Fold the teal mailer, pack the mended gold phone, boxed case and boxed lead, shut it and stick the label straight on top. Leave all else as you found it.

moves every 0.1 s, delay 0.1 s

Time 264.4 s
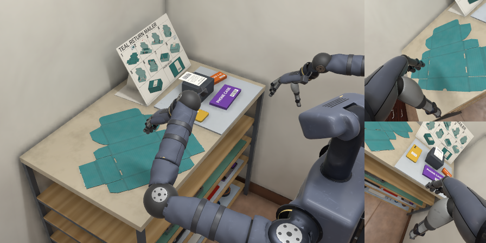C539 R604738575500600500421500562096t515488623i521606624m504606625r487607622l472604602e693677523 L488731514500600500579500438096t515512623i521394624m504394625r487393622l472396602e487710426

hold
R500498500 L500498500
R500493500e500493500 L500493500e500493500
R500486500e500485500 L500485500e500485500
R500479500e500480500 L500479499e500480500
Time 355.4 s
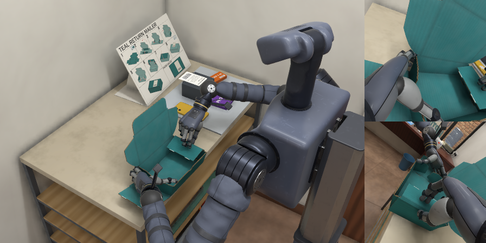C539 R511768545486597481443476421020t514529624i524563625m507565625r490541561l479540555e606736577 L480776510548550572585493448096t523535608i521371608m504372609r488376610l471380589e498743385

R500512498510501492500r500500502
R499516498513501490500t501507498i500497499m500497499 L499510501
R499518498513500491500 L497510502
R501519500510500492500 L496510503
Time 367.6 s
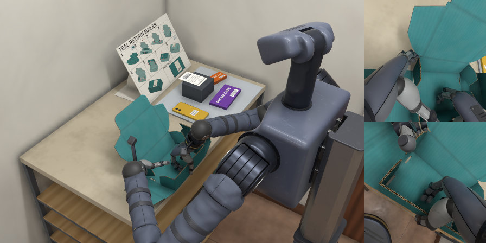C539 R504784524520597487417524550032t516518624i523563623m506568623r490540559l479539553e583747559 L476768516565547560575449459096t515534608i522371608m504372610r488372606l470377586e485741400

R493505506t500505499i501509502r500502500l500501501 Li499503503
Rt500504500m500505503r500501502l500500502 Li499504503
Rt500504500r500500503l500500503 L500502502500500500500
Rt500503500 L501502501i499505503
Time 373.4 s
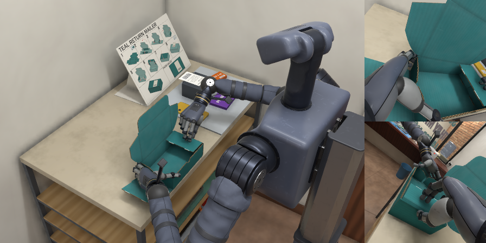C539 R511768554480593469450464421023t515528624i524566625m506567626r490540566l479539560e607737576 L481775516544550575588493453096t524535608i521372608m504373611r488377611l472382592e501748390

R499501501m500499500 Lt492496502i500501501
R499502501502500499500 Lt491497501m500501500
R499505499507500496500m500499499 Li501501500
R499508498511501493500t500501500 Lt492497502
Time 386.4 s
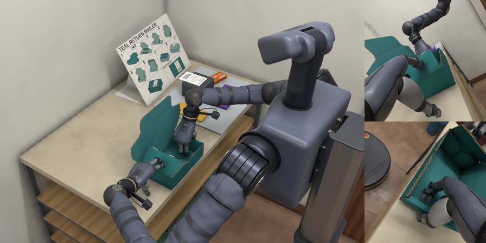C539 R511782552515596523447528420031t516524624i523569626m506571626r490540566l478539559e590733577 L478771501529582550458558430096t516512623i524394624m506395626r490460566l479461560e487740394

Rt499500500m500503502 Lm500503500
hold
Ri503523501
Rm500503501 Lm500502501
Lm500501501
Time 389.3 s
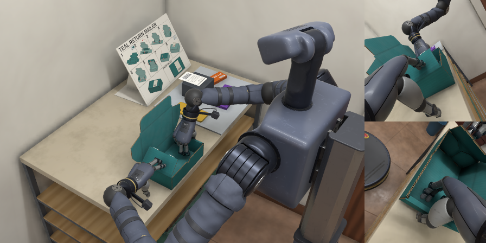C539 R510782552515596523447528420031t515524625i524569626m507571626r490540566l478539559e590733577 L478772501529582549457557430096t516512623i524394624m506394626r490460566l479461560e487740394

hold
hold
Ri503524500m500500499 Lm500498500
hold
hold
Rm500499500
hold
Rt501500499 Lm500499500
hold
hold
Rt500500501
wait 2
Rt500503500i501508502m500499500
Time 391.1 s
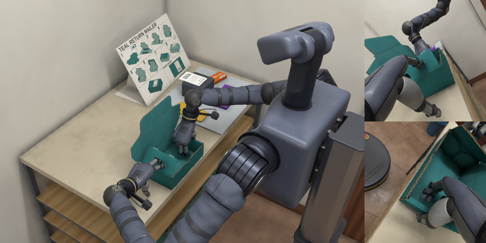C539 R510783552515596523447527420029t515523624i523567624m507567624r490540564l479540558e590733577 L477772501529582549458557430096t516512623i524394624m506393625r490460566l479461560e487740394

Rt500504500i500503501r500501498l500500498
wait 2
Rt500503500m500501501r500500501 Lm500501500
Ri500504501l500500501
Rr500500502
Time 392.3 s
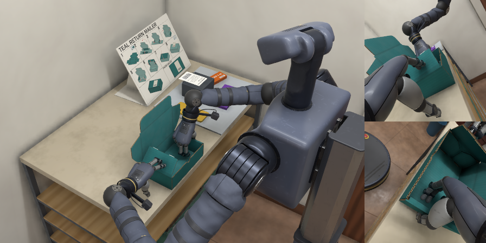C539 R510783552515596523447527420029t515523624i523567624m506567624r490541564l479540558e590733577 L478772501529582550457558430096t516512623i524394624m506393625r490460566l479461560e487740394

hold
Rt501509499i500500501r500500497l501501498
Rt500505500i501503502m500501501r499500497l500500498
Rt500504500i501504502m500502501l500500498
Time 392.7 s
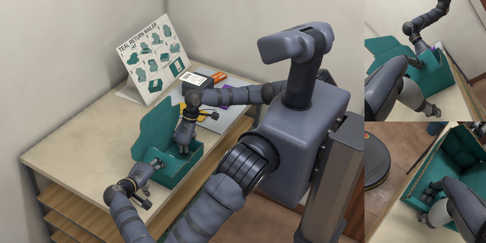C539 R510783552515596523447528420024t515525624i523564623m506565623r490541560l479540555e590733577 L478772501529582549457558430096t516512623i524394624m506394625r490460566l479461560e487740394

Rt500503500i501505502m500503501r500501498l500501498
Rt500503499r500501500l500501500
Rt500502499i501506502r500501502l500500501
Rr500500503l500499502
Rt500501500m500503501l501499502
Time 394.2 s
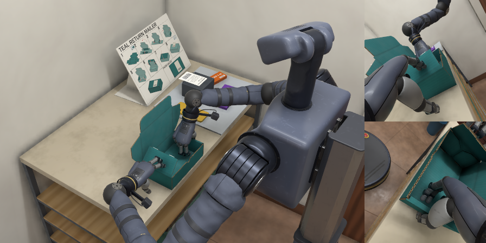C539 R510783552515596524447528420026t515523624i523563623m506566623r490541564l478540558e590733577 L478771502530582549457557430084t515501624i523405626m507400625r490460566l479461560e486740395

L502498506498501501500t500488500i500512500m500513500
L502499506t500488500i500511500m500512500
L502499506t500487500i500511500m500512500
L502498506499501500500t500490500i500512500m500512500
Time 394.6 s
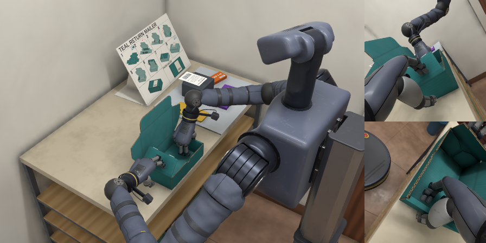C539 R510783552515596524447528420026t515523624i523563623m506566623r490541565l478540559e590733577 L479769504530583548456556430053t515485625i524418625m507415625r490460566l479461560e485739396

L502498506t500491500i500512500m500512500
L502499506498501501500t500492500i500512500m500512500
L502499506t500497500i500505500m500507500
L501499506t500497500i500504500m500505500
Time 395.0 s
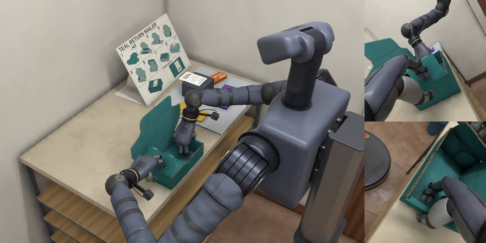C539 R510783552515596524447528420026t515523624i523563623m506566623r490541565l478540559e590733577 L480768506530583546454555430028t515474625i524432626m507430625r490460566l479461560e484739397

L501499506t500497499m500501500
L502498507499501501500t501490497i500504499m500504498r500500498l500500498
L502497507t500499499i500498500m500502500r500500501l500500499
L502497507t500502501i500496501r500500501
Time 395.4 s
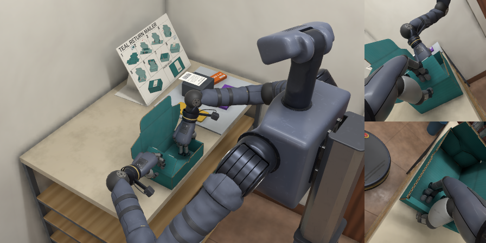C539 R510783552515596524447528420026t515523624i523563623m506566623r490541565l478540559e590733577 L481767508530584545453554430015t515467623i523439624m506435624r490460565l479461559e483739399

L502497507499500500500i501494502m500499502l500500501
L502497507499501500500t500502501i501494503
L502497507i501494502m500498501
L503499506498501501500i501494502
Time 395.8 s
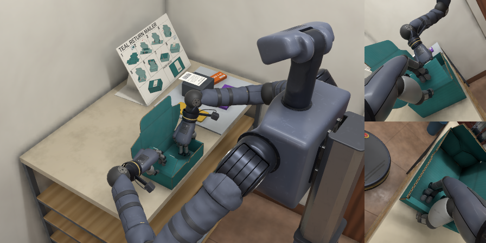C539 R510783552515596524447528420026t515523624i523563623m506566623r490541565l478540559e590733577 L482765510530585544452553430020t515471625i524437626m506435626r490460566l478461560e482739401

L502503505492500505500i501494501
L502507505487500509500
L501509504484500511500
L501511503483500511500i500498500
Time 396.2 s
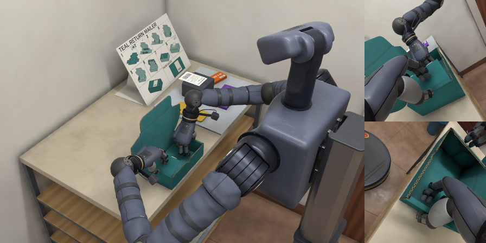C539 R510783552515596524447528420026t515523624i523563623m506566623r490541565l478540559e590733577 L482767511520593529447536423024t515471625i524431626m506434626r490460566l478461560e477735405

L502513503483500512500i500501500
L502516504483500512500t500495499i499507499m500506499
L501516504485500510500t500494500i499509499
L500516502488500508500t500499500i500508499m500501500
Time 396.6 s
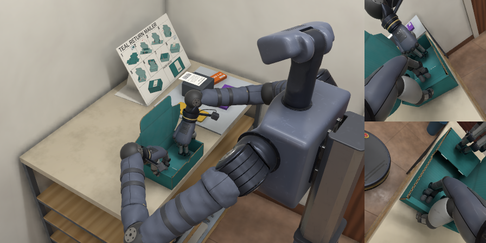C539 R510783552515596524447528420026t515523624i523564623m506566623r490541565l478540559e590733577 L483772512506599509444510418021t515471625i524434626m507435625r490460566l478461560e473733411

L499515501491500506500i500506500
L499512501494500504500t501491497i500503499m500503499r500500499l501500499
L499509500495500503500r500500498
L499507500496500502500r500500497l501500498
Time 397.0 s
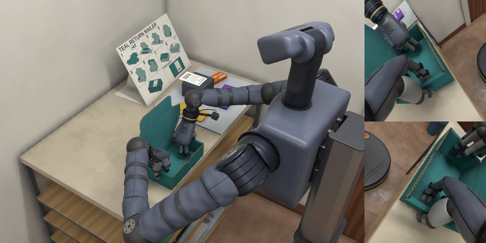C539 R510783552515596524447528420026t515523624i523564623m506566623r490541565l478540559e590733577 L482776511497600497444496417015t515469624i524439626m507438625r490460566l479461559e472732416

L499505499t501492498i499504499
L498502499t501491498m499503499r500499498l500500498
L498501498t501490498i499505499r500499498
L497499498t501489497i499506498m500504498
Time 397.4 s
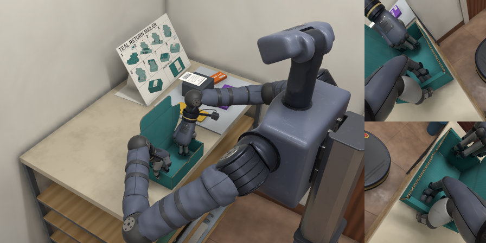C539 R510783552515596524447528420026t515523624i523564623m506566623r490541565l478540559e590733577 L482776511496600494444493418015t515468624i524438625m506438625r490460563l479461557e472732418

L497500498503500498500t501489497i499508498m500505498l500499499
L497500498506500496500t502488496i498509497m500507497r500500499
L497500497507500495500
L497500498507500495500t502487496i498510497m499508497r500500499l501500499
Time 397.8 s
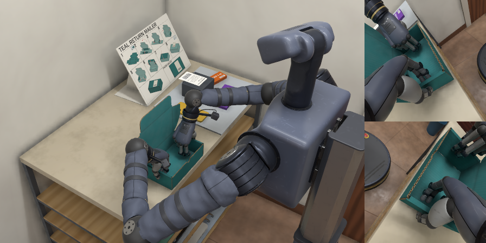C539 R510783552515596523447528420026t515523624i523564623m506566623r490541565l478540559e590733577 L482776511499600499444499417013t515466624i524438625m506437625r490459562l478460556e472732415

L498500498507501495500
L497500498507501495500t502486495i499511496m500509496r500499499
L497500498507500495500t502484495i498513496m500510496r500499499l500500499
L497500498507499495500
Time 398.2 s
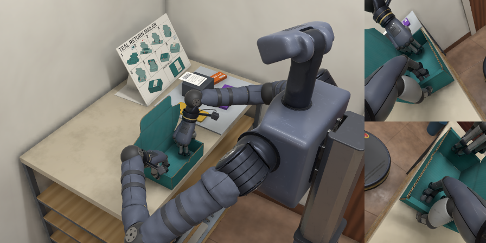C539 R510783552515596523447528420026t515523624i523564623m506566623r490541565l478540559e590733577 L482776510507599510444513418012t515465623i524438626m507438625r490459561l479460555e474734410

L497500498508500495500t502483494i498515495m499511495r500500499
L497500499507500495500e503501490
L497500499505500497500t503482493i498516494m499513494r500500499
hold
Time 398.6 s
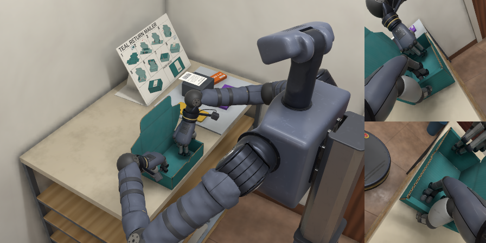C539 R510783552515596523447528420026t515523624i523564623m506566623r490541565l478540559e590733577 L482776510513597519445523420011t515464623i524437626m506437625r490459560l479460554e476734407

L498499500501500499500t503480492i497517493m499514493r500499499l500499499
hold
Lt503479491i497519492m500515492r500499499
Lt503478490m500516492
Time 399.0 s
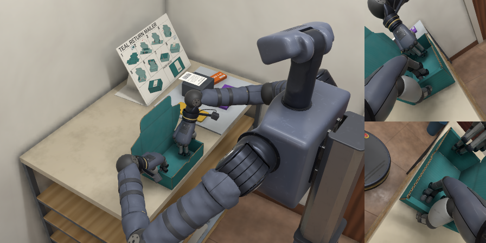C539 R510783552515596523447528420026t515523624i523564623m506566623r490541565l478540559e590733577 L482776510513597519445523420011t515463623i525438626m507438625r490458559l478459553e476734406

hold
Lt503476490i496520492m498517492r499500499l500500499
Lt503475489
hold
L498499500500500500500t504473488i495521491m500518491r500500499
L499499501495500504500t504472487i495522491m500518490
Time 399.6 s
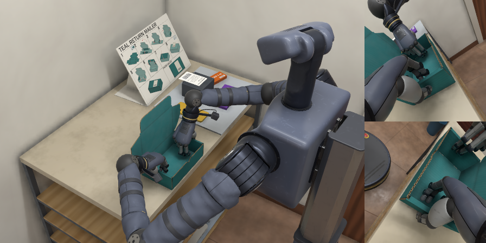C539 R510783552515596523447528420026t515523624i523564623m506566623r490541565l478540559e590733577 L482776510513597519445523420010t515464623i525438626m505438625r489458558l478459552e476735407

L500499502488500508500
L500499503484500511500t505470486i498523490m498519490r500499499l500499499
L500499503484500511500
Lt504468485i496521491m498518491
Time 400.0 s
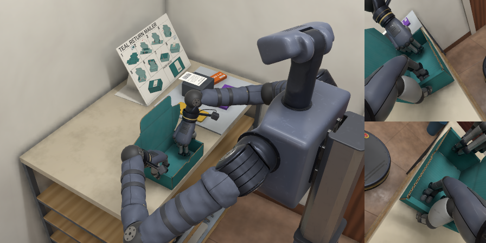C539 R510783552515596523447528420027t515524624i523564623m506566623r490541565l478540559e590733577 L482776511501600501444502418011t517466624i527440625m508439624r490457557l478458552e472732415

Rm500503502 L497500498500500500500t502465483m497516492r500500499
L497500496505500496500
L496501496506501495500
L496501497506501495500
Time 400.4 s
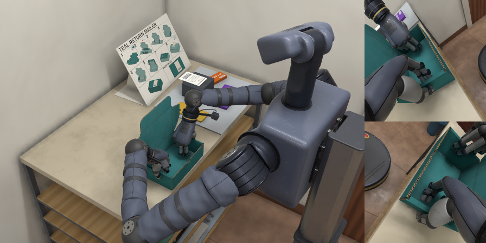C539 R510783552515596523447528420027t515524624i523564623m506567624r490541565l478540559e590733577 L482776511501600502444502417011t517466624i527441625m508440624r490457556l478458551e472732413

L497501498507500496500
L497501498507500495500
L497501498507501495500
L497501498507501495500i492521490
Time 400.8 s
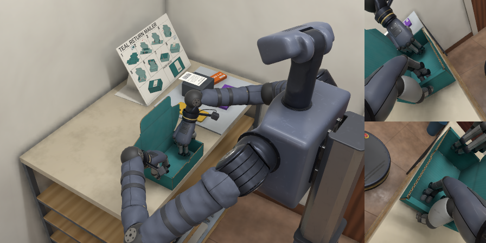C539 R510783552515596523447528420027t515524624i523564623m506567624r490541565l478540559e590733577 L482776510507599511445513418010t517465624i528440625m508440624r490457556l478458551e474733409

L497501499507500495500
L497500500505500496500t503468485
Li502520492m498517491
hold
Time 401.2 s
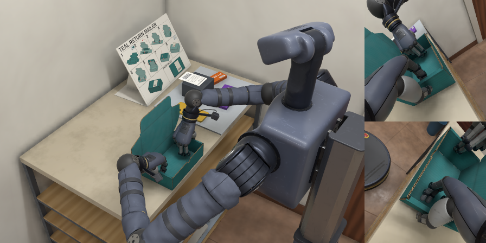C539 R510783552515596524447528420027t515524624i523564623m506567624r490541565l478540559e590733577 L482776510513597519445523420010t515464623i517440625m507439624r490457556l478458551e476734406

hold
L500500502494500505500t502469485i497521491
L501500503486500510500
L501500504483500512500
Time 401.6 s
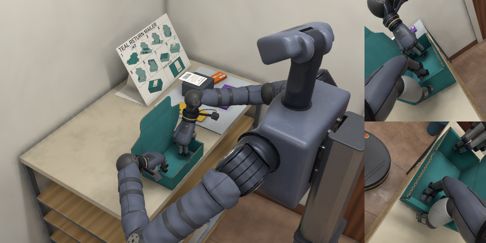C539 R510783552515596524447528420027t515524624i523564623m506567624r490541565l478540559e590733577 L482776510511598516445519419010t517464624i523439625m508439625r490457556l478458551e475734408

L500501504484500511500
L498501501493500505500
L497501499502500498500t502465483i500518492
L496501497506500495500
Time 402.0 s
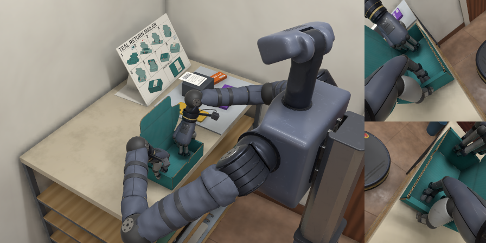C539 R510783552514596523447527420027t515524624i523564623m506567624r490541565l478540559e590733577 L482775511498600497443496418011t516467625i520442624m508441623r490457556l478458551e471731416

L496501497507500495500
L497501498507500495500
L497500498507500495500
L497500498508500495500
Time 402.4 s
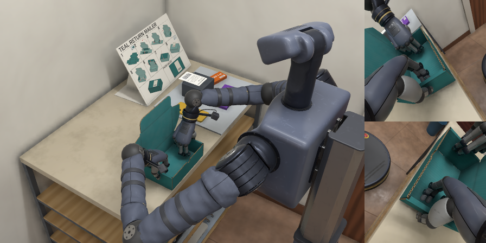C539 R510783552515596523447528420027t515524624i523564623m506567624r490541565l478540559e590733577 L482775510506599508444510418010t517466624i524441625m508441624r490457556l478458551e473733410

L497500498508500495500
L498500498508500494500t500467484
L498500499508501495500
L498500499505501497500
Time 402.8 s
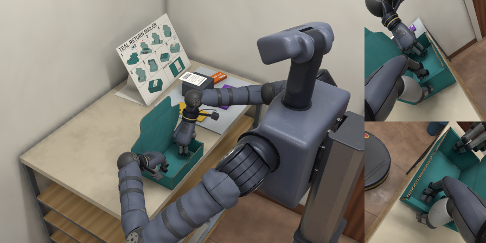C539 R510783552515596523447528420027t515524624i523564623m506567624r490541565l478540559e590733577 L482775510512598518445522419009t517464624i524441625m508441624r490457556l478458551e475734407

L499500500502500498500
Lt500470485
hold
hold
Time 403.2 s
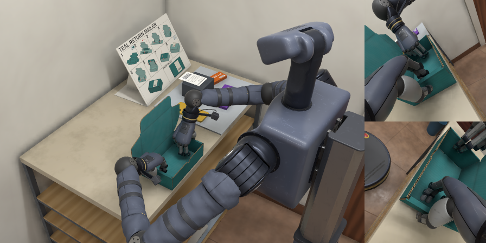C539 R510783552515596523447528420026t515524624i523564623m506566624r490541565l478540559e590733577 L481776510515596522446527420006t517463623i524442625m508442624r490457556l478458551e476735405

Lt501469485i496517493m497516492
L499498502
L499498503
Li500519492
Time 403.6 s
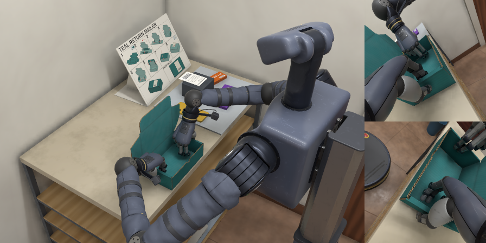C539 R510783552515596524447528420026t515524624i523564623m506566624r490541565l478540559e590733577 L481775509516596522446527420004t514462623i520443624m505443624r490457556l478458551e476735405

hold
hold
Lt502467483i492514493
L500501501497501502500t500473488i492511495m501511493
